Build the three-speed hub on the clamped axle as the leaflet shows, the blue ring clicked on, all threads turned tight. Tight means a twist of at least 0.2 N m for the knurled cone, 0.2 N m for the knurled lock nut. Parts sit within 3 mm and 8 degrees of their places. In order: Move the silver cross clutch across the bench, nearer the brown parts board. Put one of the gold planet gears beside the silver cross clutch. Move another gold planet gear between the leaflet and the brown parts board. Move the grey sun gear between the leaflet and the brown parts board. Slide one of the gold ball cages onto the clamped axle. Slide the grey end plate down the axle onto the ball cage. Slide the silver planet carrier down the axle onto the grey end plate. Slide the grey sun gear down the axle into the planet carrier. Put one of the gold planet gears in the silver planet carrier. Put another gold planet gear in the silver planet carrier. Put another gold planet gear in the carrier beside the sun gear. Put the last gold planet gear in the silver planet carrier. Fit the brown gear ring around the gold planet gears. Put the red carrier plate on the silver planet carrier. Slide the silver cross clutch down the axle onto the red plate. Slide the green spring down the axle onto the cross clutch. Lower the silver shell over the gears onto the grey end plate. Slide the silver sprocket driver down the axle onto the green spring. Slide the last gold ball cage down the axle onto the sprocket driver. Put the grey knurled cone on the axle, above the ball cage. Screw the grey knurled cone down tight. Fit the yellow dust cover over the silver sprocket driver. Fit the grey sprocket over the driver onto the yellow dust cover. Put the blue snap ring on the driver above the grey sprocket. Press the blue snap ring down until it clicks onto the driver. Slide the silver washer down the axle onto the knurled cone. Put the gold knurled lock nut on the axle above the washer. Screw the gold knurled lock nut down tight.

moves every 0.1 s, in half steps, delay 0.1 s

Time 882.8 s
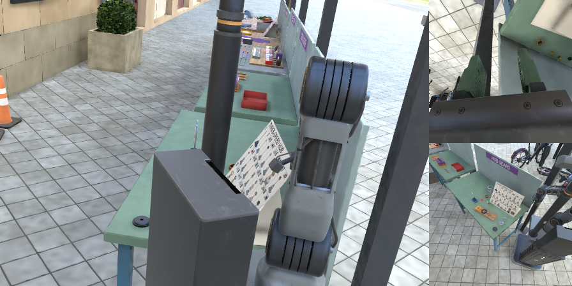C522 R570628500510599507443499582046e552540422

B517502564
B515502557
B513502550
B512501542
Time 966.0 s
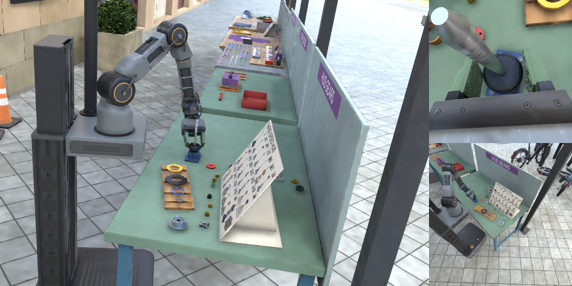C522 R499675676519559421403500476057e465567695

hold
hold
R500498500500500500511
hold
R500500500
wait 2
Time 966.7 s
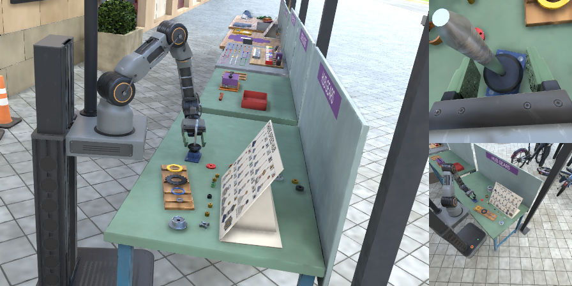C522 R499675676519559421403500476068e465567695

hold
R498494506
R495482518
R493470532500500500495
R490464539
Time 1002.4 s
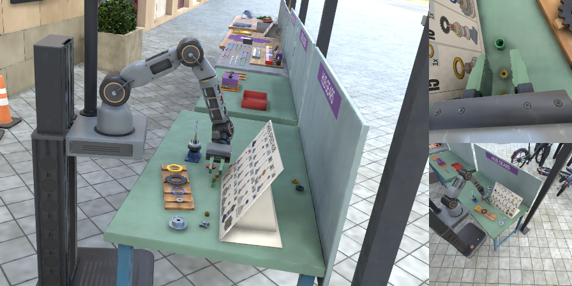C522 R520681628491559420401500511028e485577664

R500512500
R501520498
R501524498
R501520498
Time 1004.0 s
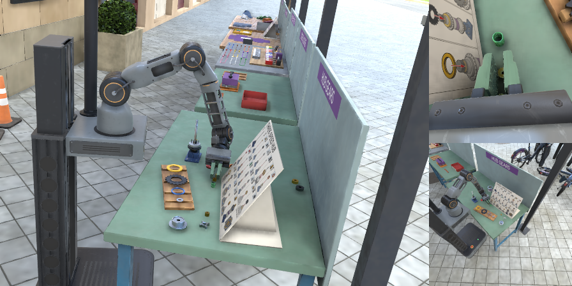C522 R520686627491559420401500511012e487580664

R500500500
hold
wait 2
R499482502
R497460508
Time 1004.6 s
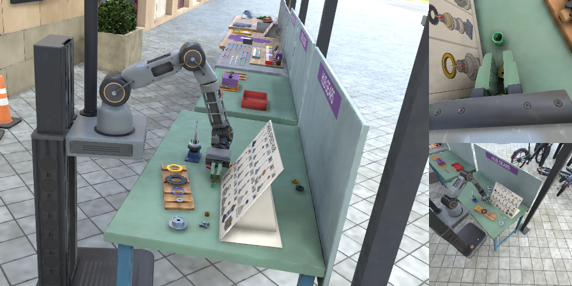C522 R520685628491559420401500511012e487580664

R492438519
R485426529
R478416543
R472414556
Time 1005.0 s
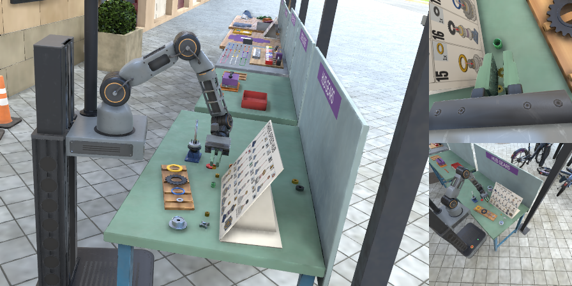C522 R518670633491559420401500511012e479568666

R467416567
R465420570
R464424575
R462430578
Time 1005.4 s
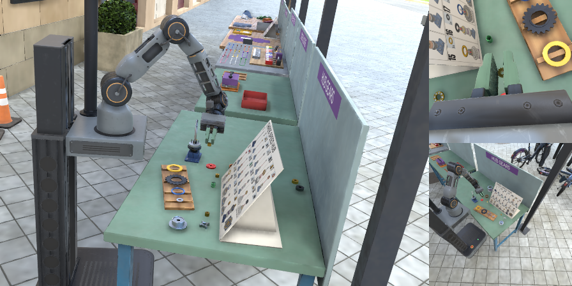C522 R510653648491559420401500511012e465556672

R458438583
R457444585
R462458578
R468472568
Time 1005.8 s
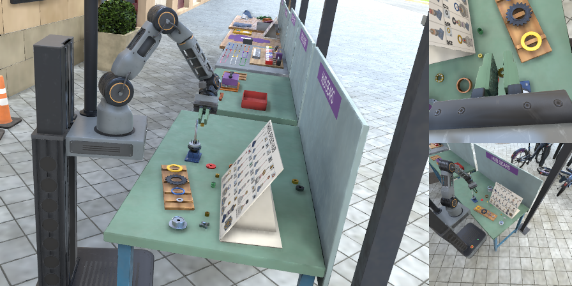C522 R502641665491559420401500511012e455551677

R477490552
R483504536
R491518520
R497526508
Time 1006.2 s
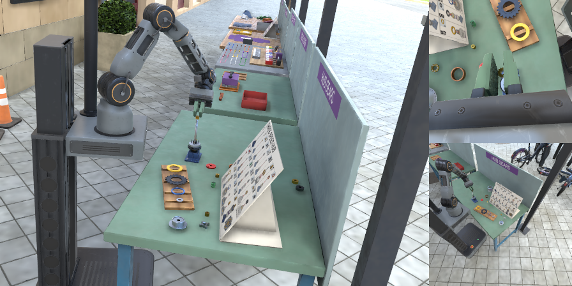C522 R498641673491559419401500511012e453551680

R499530502
R500532500
R500536500
R500546500
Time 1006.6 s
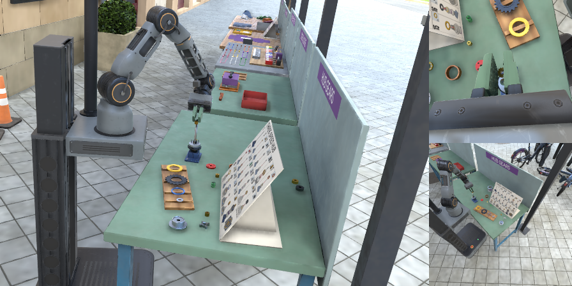C522 R497648673491559419401500511012e457554683

R500558500
R502566501
R502556501
R500540500
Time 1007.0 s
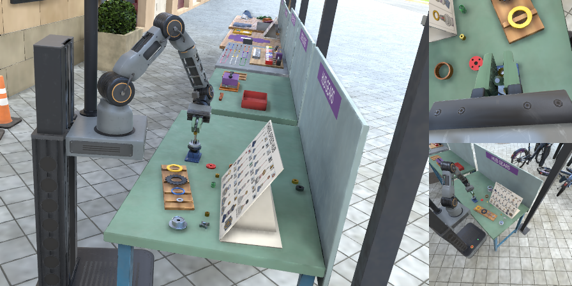C522 R498661673491558419401500511012e463560687

R500520500503498499500
hold
R500500500
hold
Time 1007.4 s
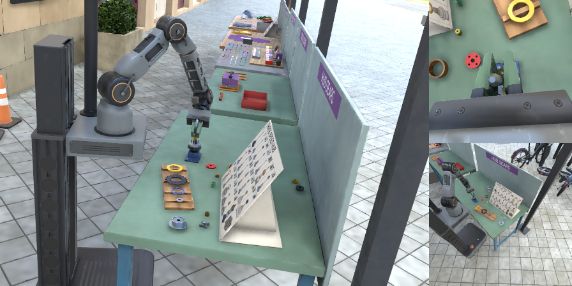C522 R498663673491559420401500511012e464562688

hold
R499504497498500499500
R501508496
R501510498
R500510500
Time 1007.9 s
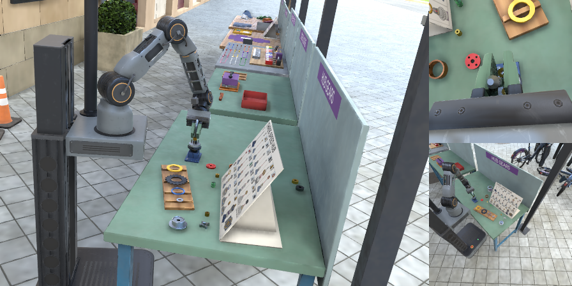C522 R498665673492559420401500511012e465563688

R500514500
R500516500
R500516500
R500516500
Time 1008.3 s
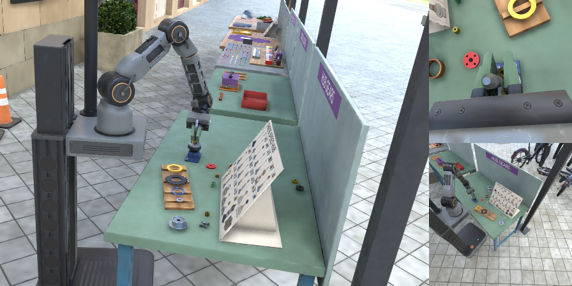C522 R498668673492559419401500511012e467565689

hold
R500504500
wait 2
R500500500499500502510
R500500500499500502507
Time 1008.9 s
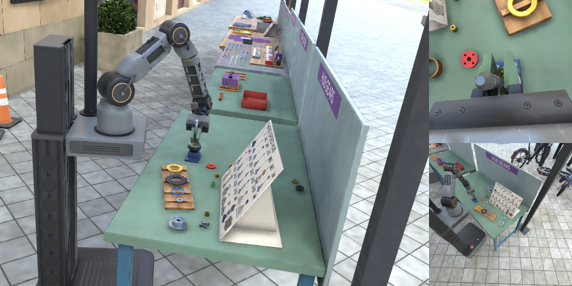C522 R498669673492559419401500511012e468566690

R500500500500500500500
hold
hold
hold
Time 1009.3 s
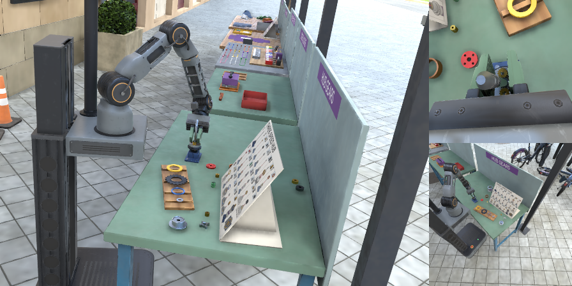C522 R497669673491559419401500511020e468566690

R501494506
R504482519
R504468537500500500509
R505456549
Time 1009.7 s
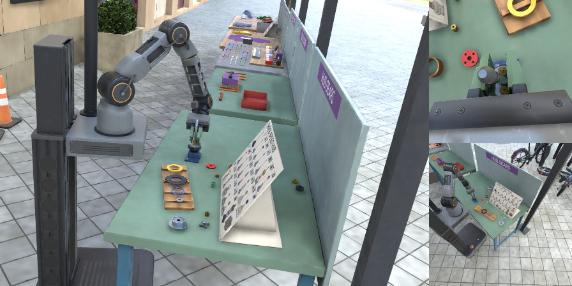C522 R498667676491559419401500511019e466564691

R507454551
R511458544
R522466532
R537472520
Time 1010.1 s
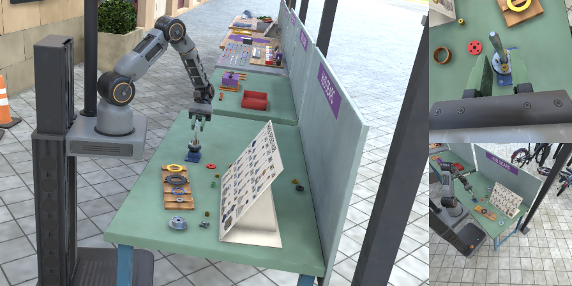C522 R500658685492559419401500510028e462562692

R548480508500498500500
R548488496
R546498478
R545506458500498500500
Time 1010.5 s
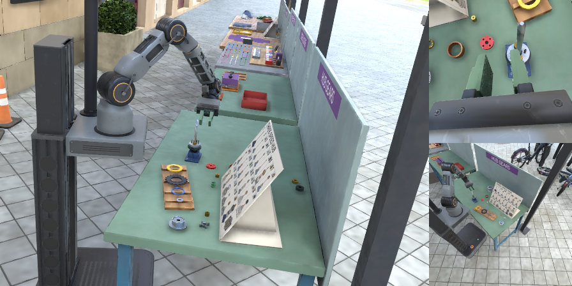C522 R509654687492559419400500510028e466564691

R544516435
R539522413500496500500
R529526396
R516526390498494499500
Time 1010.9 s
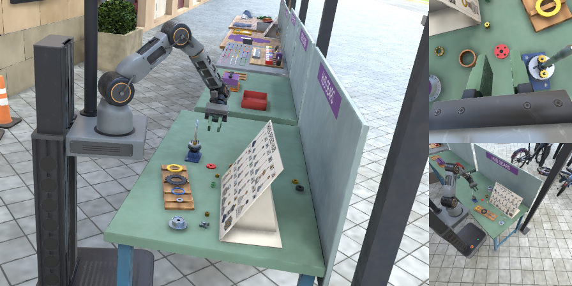C522 R518658672493559419400499508028e471566683

R506524388
R501522387500494500500
R498520385501494498500
R495520386
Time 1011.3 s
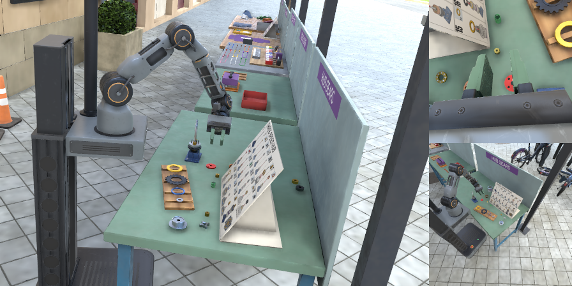C522 R520663648496558419400499504028e474564672

R493518386500496500500
R493518386500494500500
R491518385500494500500
R488518386500496500500
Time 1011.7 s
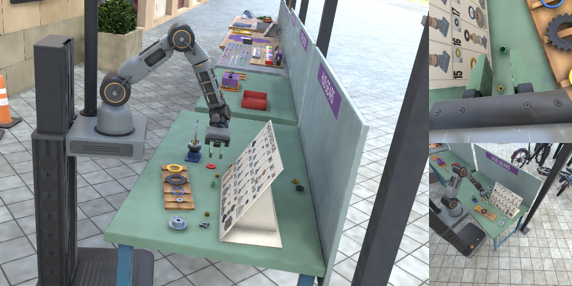C522 R519666624499559419400500501028e476564660

R490518387498496499500
R489520388498496499500
R487520387500494500500
R488520386
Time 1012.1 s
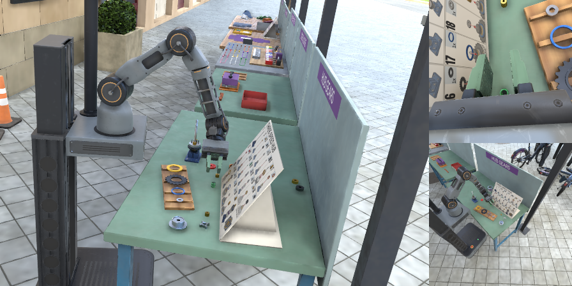C522 R517671601501558419400500499028e477567646

R488522386500496500500
R490524387498496499500
R490524394498496499500
R491526407
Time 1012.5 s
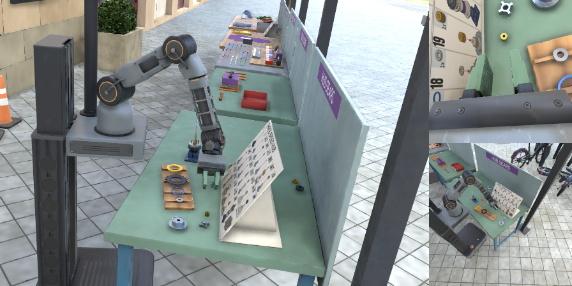C522 R515675577503558419400500496028e477572631

R493526428500498500500
R496526452
R499518473500498500500
R500510490
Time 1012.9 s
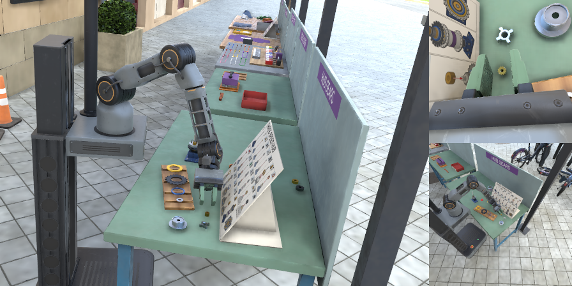C522 R514681563504559419400500495028e477577623

hold
hold
hold
R503510502
R506522502501500498500
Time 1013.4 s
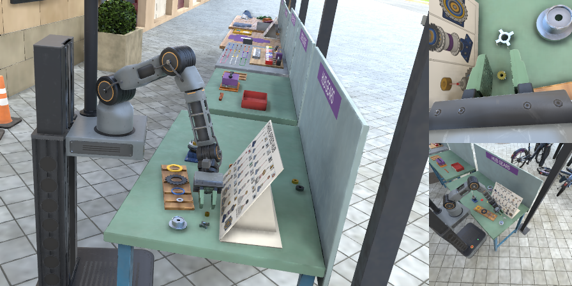C522 R514681563505558419400500494028e477578623

R506528502
R502522501
R502512501
hold
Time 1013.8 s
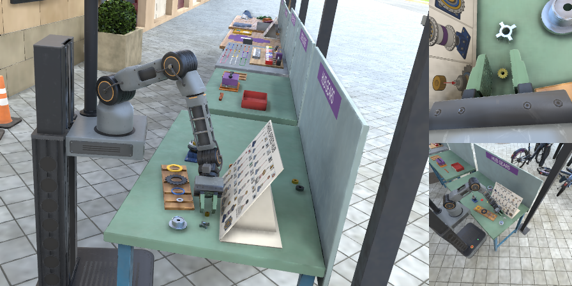C522 R515686563505559419400500494028e479581622

hold
R500500500500500500495
hold
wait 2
R500500500500500500495
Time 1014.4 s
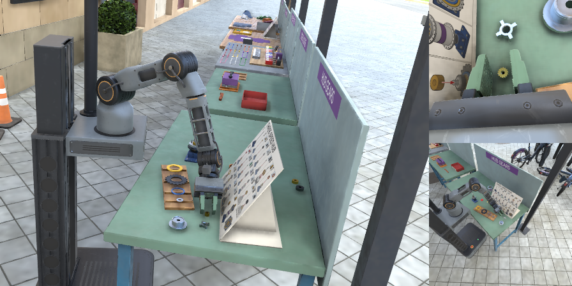C522 R515687563505559419400500494022e479581622

hold
R500500500500500500495
hold
R500500500500500500495
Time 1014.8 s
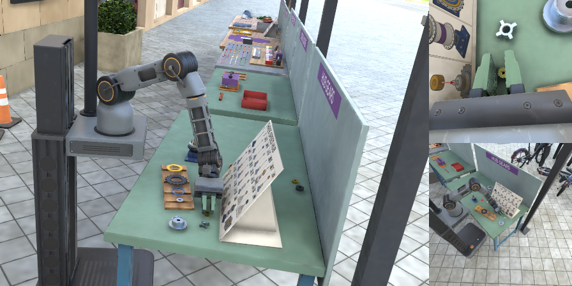C522 R515687563505559419400500494014e479581622

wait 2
R500500500500500500497
R500500500500500500497
R500500500500500500497
R500500500500500500497
R500500500500500500497
R500500500500500500497
R499496502500500500497
R499484509500500500497
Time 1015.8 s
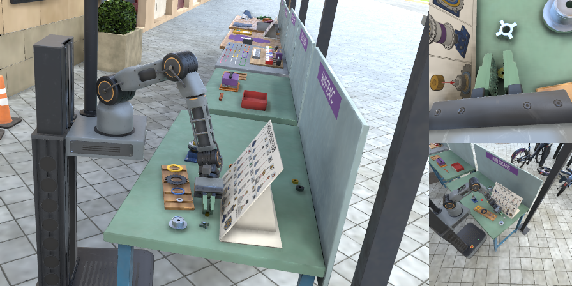C522 R515687563505559419400500494012e479581622

R500470522500504500497
R499460545500514500497
R497460568500526500497
R497464583500534500497
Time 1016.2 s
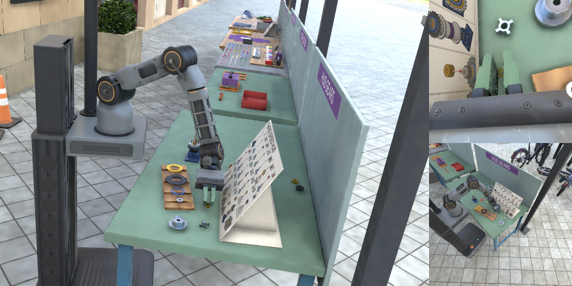C522 R514679572498559419400501503012e478575629

R495470589500538500497
R495476589500540500497
R494480588502540501497
R495482586502540501497
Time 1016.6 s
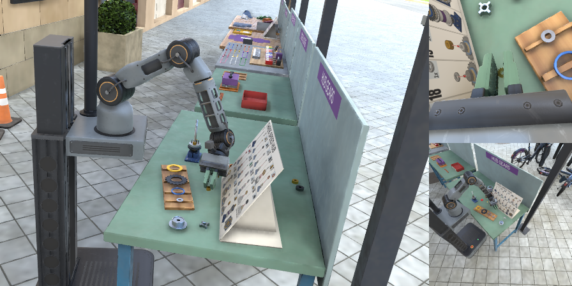C522 R513674590476559423405501530012e481573640

R496484582500540500497
R497486580500540500497
R497488580500542500497
R497488580502542501497
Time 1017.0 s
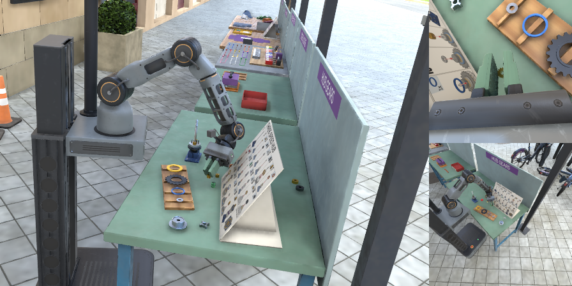C522 R512671605458559431415501552012e482573646

R497490580502540501497
R497490580500540500497
R497490580499540502497
R498490581499540502497
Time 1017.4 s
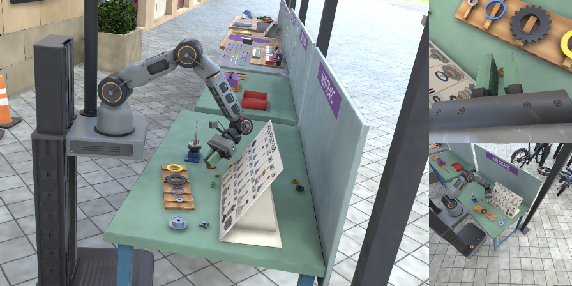C522 R511668623438559448436501577012e485576653

R498490581500540500497
R498490581500540500497
R497488583500540500497
R498490585502540501497
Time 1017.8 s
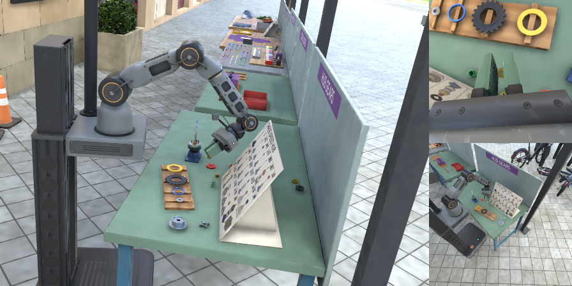C522 R511666640426559467459501591012e486578657

R498490588502540501497
R499490591500542500497
R499488594500542500497
R501488595500538500497
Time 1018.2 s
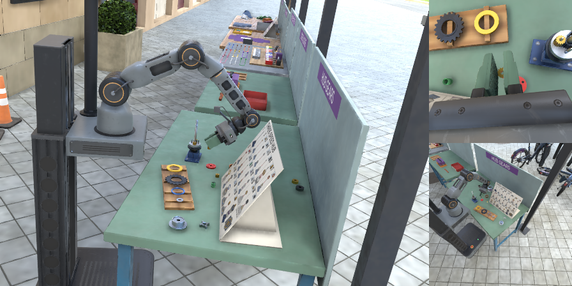C522 R510663659420559489487500599012e486578661

R499490594500536500497
R497494583500530500497
R495498564500524500497
R486506539500514500497
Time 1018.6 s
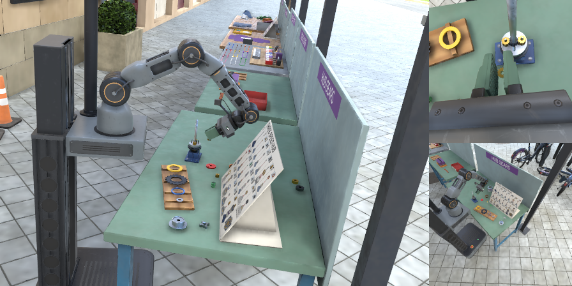C522 R510662676419559506508501600012e486577665

R477512516502506501497
R481510504500502500497
R493504500500500500497
R500500500500500500497
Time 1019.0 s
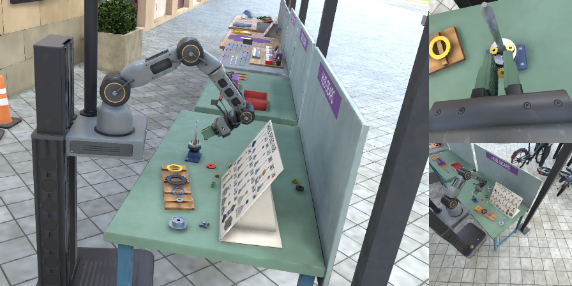C522 R506664678420559508511501599012e485576666

R503500499500500500497
R498500499500500500497
R482502502500500500497
R468502505503500499497
